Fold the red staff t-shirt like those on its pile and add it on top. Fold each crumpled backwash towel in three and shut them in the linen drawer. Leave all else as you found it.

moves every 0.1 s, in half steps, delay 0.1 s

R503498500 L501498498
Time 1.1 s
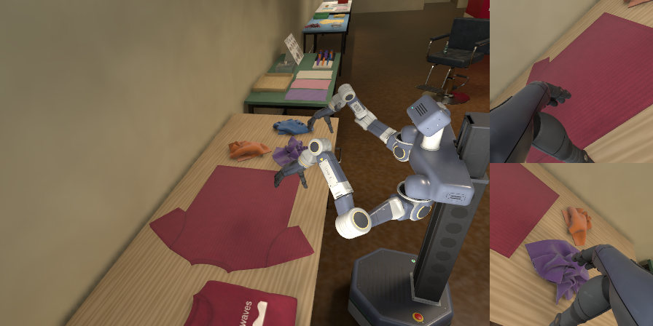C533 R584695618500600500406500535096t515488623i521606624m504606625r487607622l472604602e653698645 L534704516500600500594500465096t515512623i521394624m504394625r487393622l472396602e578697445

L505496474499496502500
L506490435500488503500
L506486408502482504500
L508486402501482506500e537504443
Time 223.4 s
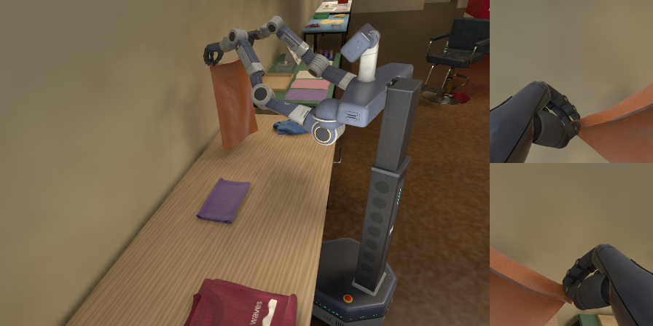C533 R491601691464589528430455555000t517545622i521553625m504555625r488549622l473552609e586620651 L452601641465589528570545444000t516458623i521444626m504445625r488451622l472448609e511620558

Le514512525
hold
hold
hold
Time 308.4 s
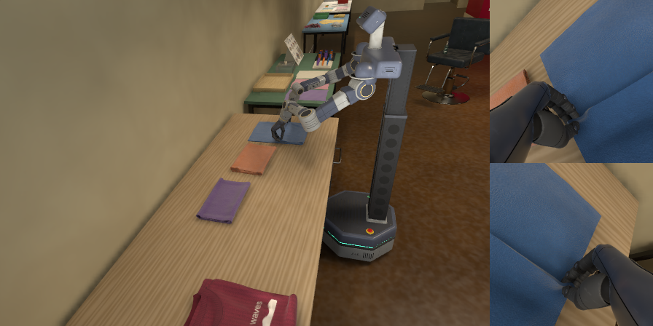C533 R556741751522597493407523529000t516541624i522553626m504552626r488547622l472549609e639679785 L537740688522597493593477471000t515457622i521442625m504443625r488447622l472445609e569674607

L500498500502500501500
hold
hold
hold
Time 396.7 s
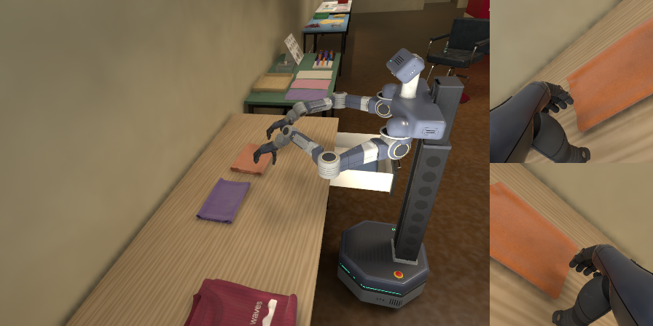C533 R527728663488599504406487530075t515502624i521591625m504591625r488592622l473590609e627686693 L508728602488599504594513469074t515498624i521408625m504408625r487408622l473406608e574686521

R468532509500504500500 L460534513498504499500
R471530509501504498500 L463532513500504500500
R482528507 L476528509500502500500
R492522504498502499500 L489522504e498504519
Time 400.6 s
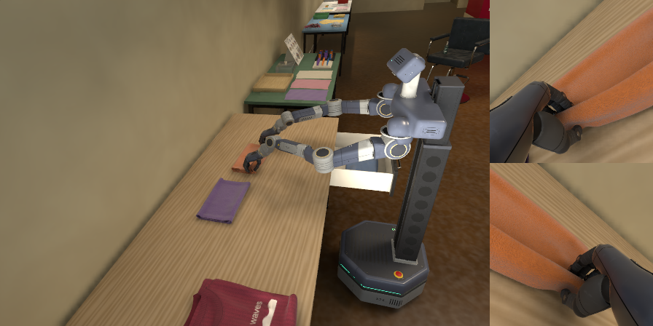C533 R512743668490599504406490534011t517536622i521562624m504562624r488560622l472562609e617692681 L491743609491600504593510466011t517464622i521439624m504437623r487437622l472435609e572691539

R498510503t501515495i499490497m500495499r500498500l500498500 Li500508498m500503500
L498508499t501485494m500503500
Ri500490497m501495499r500498500l500498500 Li500508498
Rt501516494i500489497m501495498 Lt501484494i500509497m500503499r500502500l500501500
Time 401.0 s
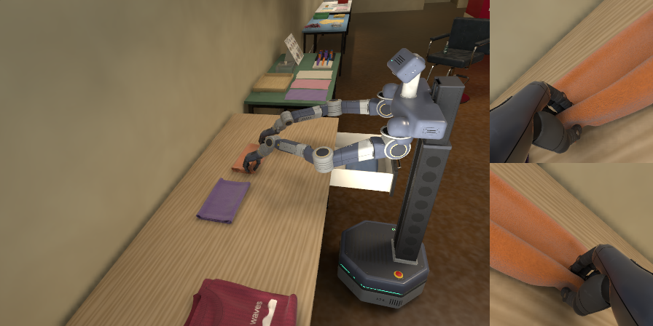C533 R512743668490599504406490534009t517537622i521561625m504561625r488558622l472560609e617692681 L490743609491600504593510466010t516464622i521439624m504439624r487440622l472438609e572691540

Lm500504499
Rm500495498r500499500l501499500 Lt501483494l500501500
hold
Rt500517494 Ll500501500
R500502503 L501500498500500500500
R500492503502500501500i499489496m500494498l500499500 L500490500500500503500i499509498
R500484503502500504500i499488496r500499500 L498482499502500504500r500501500
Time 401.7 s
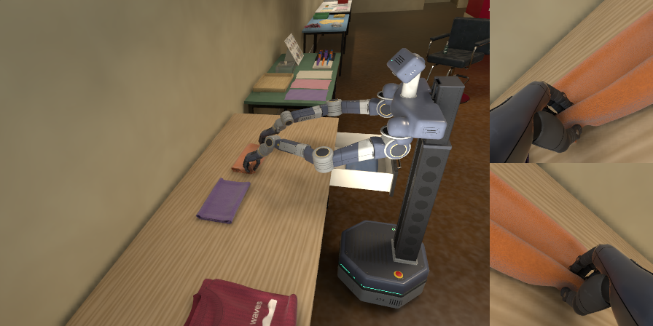C533 R511742668490599504406490534009t517537623i521561625m504561625r488557622l473559609e617691680 L490743609491599504593510466009t517463623i521439624m504439624r487441622l472440609e572691540

R500474503501500506500t501517493 L501474498502498504500i499510497
R500468503501500506500l500499500 L502470497501498506500t501483494i500511497m500505499r500502499l500501500
R502468501502500504500r500499500e499484504 L502468497501500506500e499484494
R502466501504498505500e501482506 L502466497502500507500e496482492
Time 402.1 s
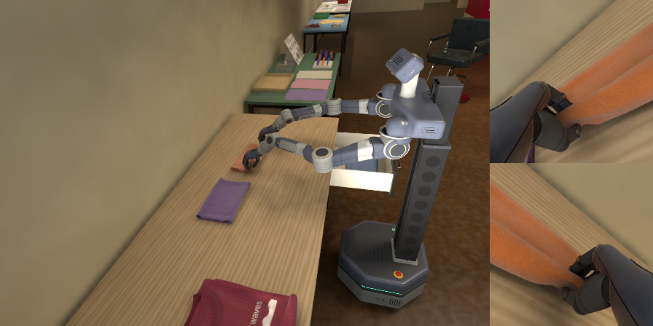C533 R510738669487599505407486534008t517538623i521561625m504560625r488556622l473558609e618690682 L489738610487599505593514467008t516462623i521439625m504439624r487442622l472440609e572690538

R500460500502498507500i500487496e501484506 L501458498502498507500t501483493i499512496m500506498r500502500l500502500
R502454501501498508500 L503454500502498507500t501482493
R502454501502498507500m501494498 L504454498502498507500i499513496
R502454501502498507500 L505454496502498507500
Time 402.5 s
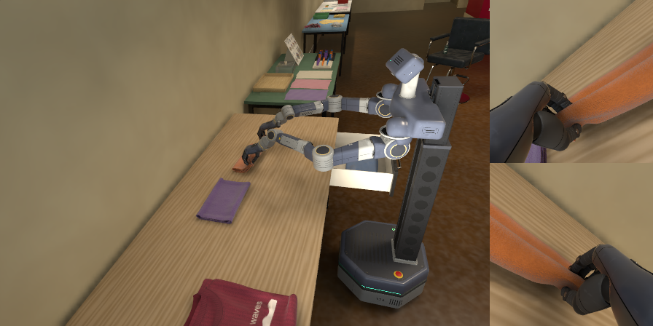C533 R510729669482598506407481532008t517538623i521561625m504560625r488555622l473557609e619686685 L489730609482598506593519468008t516462623i521439625m504439625r487443622l472442609e572686535

R500454500502498507500 L504454498502498507500m501507498
R503454500502500507500m500493498 L507454498502498507500r501502500
R508452499502498507500t500517493e506480509 L512454494501498506500l500501500
R512454497e506476509 L516454495502498504500i500514495
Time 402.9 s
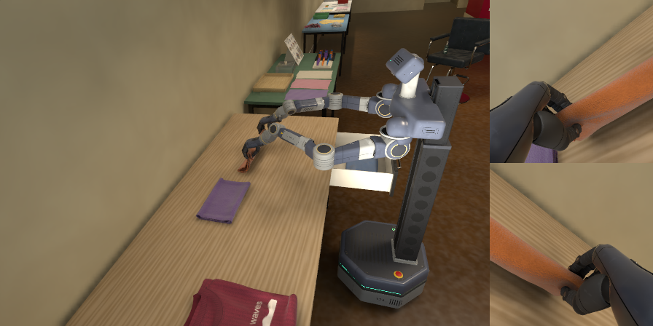C533 R510720669477597508408476531008t518538623i522561626m504560625r488555622l473557609e620683686 L490720609477597508592524469008t516462623i521439626m504439625r487444622l472443609e572682532

R514454498502498504500t500518493i499486495r500499500l500499500 L518452496502498504500t501481492e500474490
R512454497502498504500 L516454495502498504500
R512452497501498506500 L516452495501498506500
R510468497 L514468495
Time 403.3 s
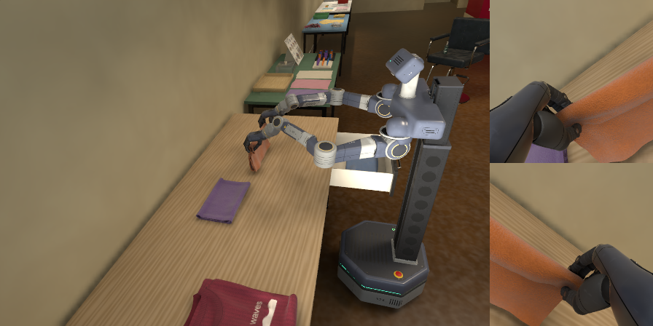C533 R512709669474596509408472529008t518538623i522561626m504560626r488554622l473556609e622677689 L493709608474596509592528471007t517462623i522439626m505439625r488444622l472444609e572677529

R506484499 L507484498
hold
hold
hold
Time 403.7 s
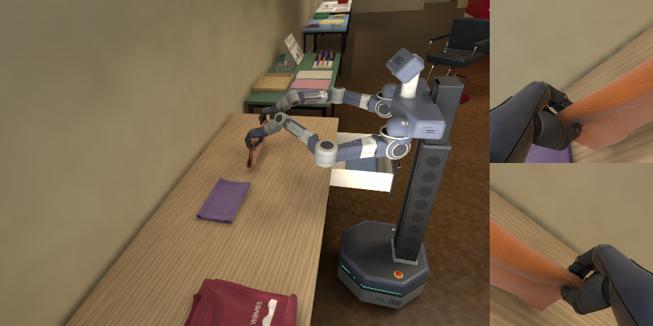C533 R513705668472596509409471528008t518538623i522561626m504560626r488554622l473556609e622676690 L494705608472596509591529472007t517462623i522439626m505439625r488444622l472444609e572676528

hold
hold
R504498498 L504498498
hold
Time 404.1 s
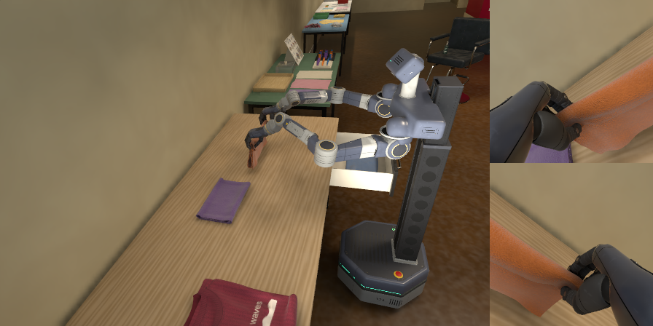C533 R513705668473596509409471528008t518538623i522561626m504560626r488554622l473556609e622676690 L494705608472596509591529472007t517462623i522439626m505439625r488444622l472444609e572676528

L503498500
hold
hold
hold
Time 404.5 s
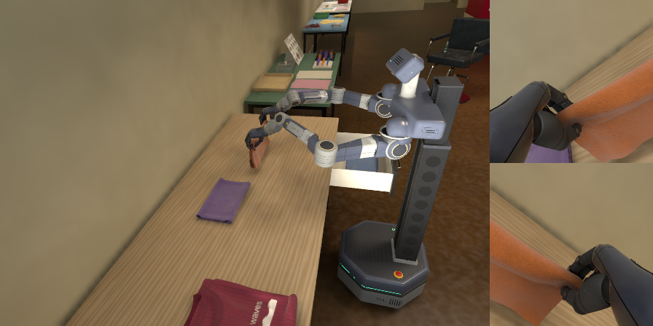C533 R513705668473596509409471528008t518538623i522561626m504560626r488554622l473556609e622676690 L494705608473596509591529472007t517462623i522439626m505439625r488444622l472444609e572676527

R503498500
hold
hold
hold
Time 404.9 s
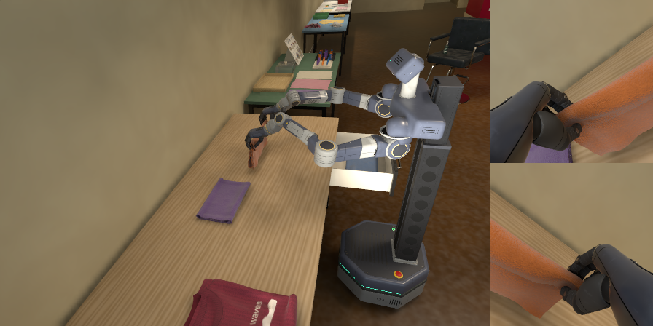C533 R513705668473596509409471528008t518538623i522561626m504560626r488554622l473556609e623676690 L494705608473596509591529472007t517462623i522439626m505439625r488444622l472444609e572676527

hold
hold
hold
hold
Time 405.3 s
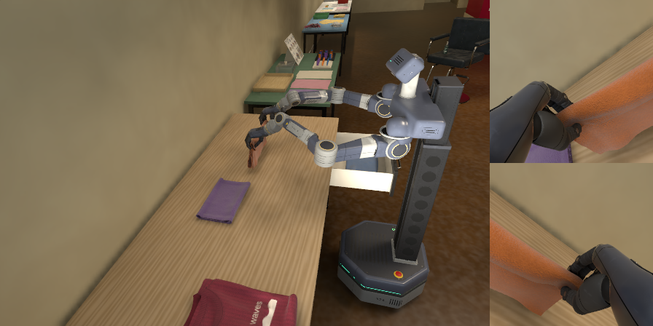C533 R513705668473596509409471528008t518538623i522561626m504560626r488554622l473556609e623676690 L494705608473596509591529472007t517462623i522439626m505439625r488444622l472444609e572676527

hold
hold
hold
hold
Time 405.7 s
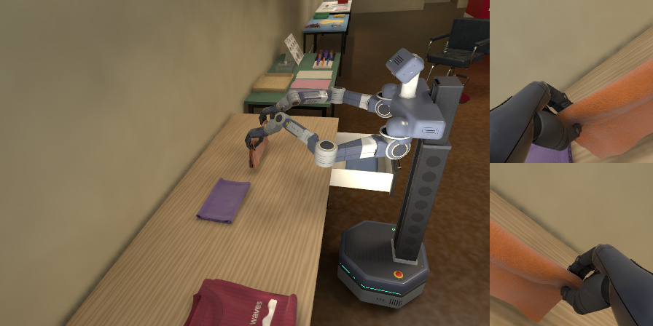C533 R513705668473596509409471528008t518538623i522561626m504560626r488554622l473556609e623676690 L494705608473596509591529472007t517462623i522439626m505439625r488444622l472444609e572676527

hold
hold
hold
hold
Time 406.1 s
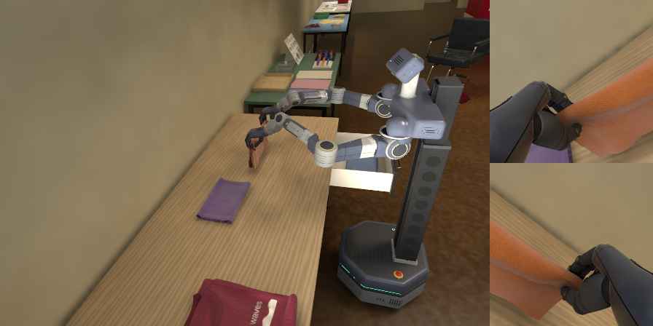C533 R513705668473596509409471528008t518538623i522561626m504560626r488554622l473556609e623676690 L494705608473596509591529472007t517462623i522439626m505439625r488444622l472444609e572676527

hold
hold
hold
hold
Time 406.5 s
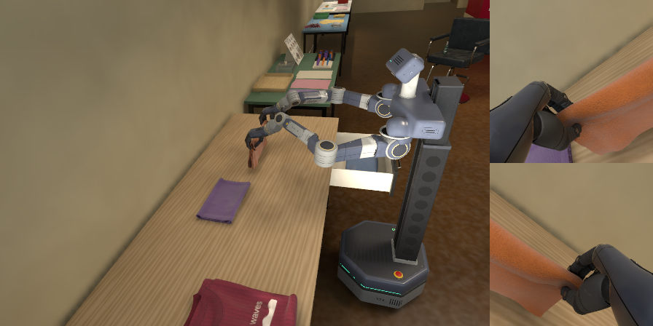C533 R513705668473596509409471528008t518538623i522561626m504560626r488554622l473556609e623676690 L494705608473596509591529472007t517462623i522439626m505439625r488444622l472444609e572676527

hold
hold
B499499500
B495495500
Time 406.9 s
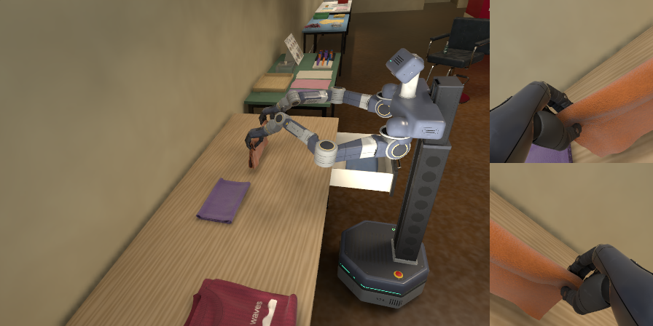C533 R513705668473596509409471528008t518538623i522561626m504560626r488554622l473556609e623676690 L494705608473596509591529472007t517462623i522439626m505439625r488444622l472444609e572676527

B489489500
B483483500
B477477500
B471472500
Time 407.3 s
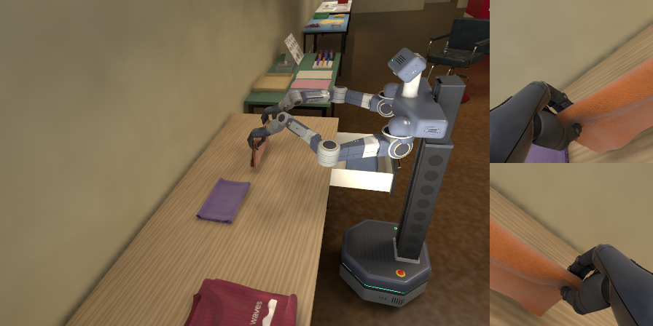C533 R518705671473596509408471528008t518538623i522561626m504560626r488554622l473556609e628676693 L499706610473596509592529472007t517462623i522439626m505439625r488444622l472444609e577676530

B465467500
B461462501
B458459501
B455456500
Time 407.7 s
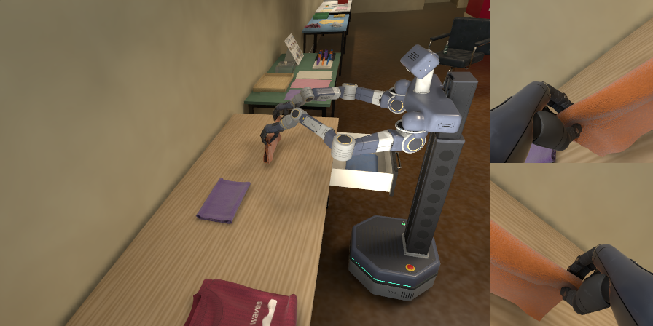C533 R536705680473596509408471528008t518538623i522561626m504560626r488554622l473556609e646676702 L518705619473596509592529472007t517462623i522439626m505439625r488444622l472444609e596676539

B453454500
B452452501
B451452501
B451452500
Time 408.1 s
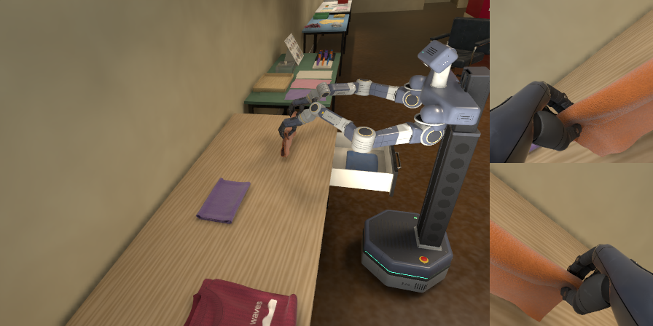C533 R562705693473596509408471528008t518538623i522561626m504560626r488554622l473556609e672676715 L543705632472596509592529472007t517462623i522439626m505439625r488444622l472444609e621676552

B452453500
B454456500
B457459500
B461462500
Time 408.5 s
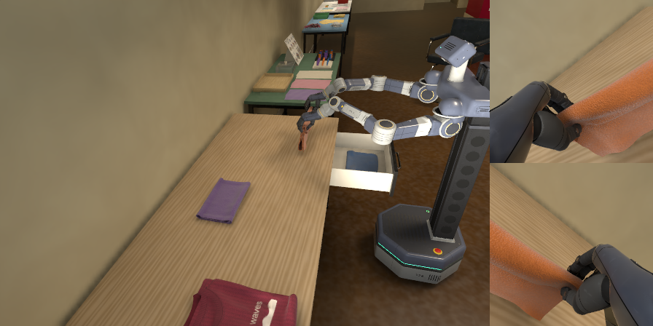C533 R588705707472596508408471528008t518538623i522561626m504560626r488554622l473556609e698676728 L570705646472596508592529472007t517462623i522439626m505439625r488444622l472444609e648676566

B466466501
B471471501
B476476500
B481482500
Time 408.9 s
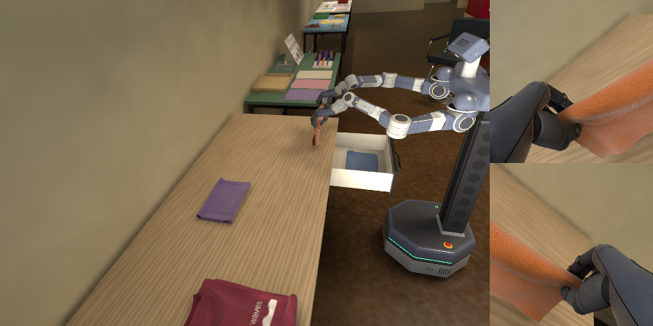C533 R608705716472596508408471528008t518538623i522561626m504560626r488554622l473556609e717676738 L589705656472596508592529472007t517462623i522439626m505439625r488444622l472444609e667676576

B488488500
B494494500
hold
hold
